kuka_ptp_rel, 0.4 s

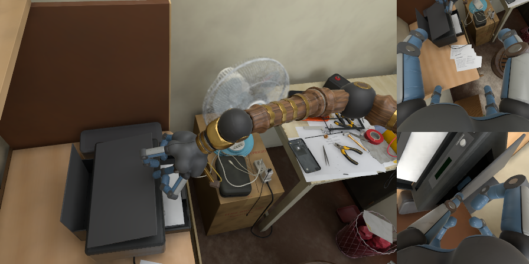R joints 22 75 -81 84 59 -56 22, 891 94 981, 52 46 -72, 54 47 70, 26, tips 0 -11 184, 34 0 132, 0 35 132, -34 0 132. L joints 91 74 -47 118 114 -97 99, 504 455 1238, 40 -53 -75, -46 -82 33, 195, tips 0 110 179, 110 0 179, 0 -110 179, -110 0 179. Torso joints 277. Camera 656 357 1663, 25 -54 -80, -84 -53 9

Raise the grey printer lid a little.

R: PTP_REL {A1 -0.25, A2 0.12, A3 0.13, A4 -0.29, A5 0.19, A6 -0.07, A7 -0.15}
R: GRIP(7.8)
R: SET_thumb({thumb_x 0.0, thumb_y 8.8, thumb_z -5.1})
L: PTP_REL {A1 -0.03, A2 -0.01, A3 -0.05, A4 -0.18, A5 -0.08, A6 -0.04, A7 -0.10}
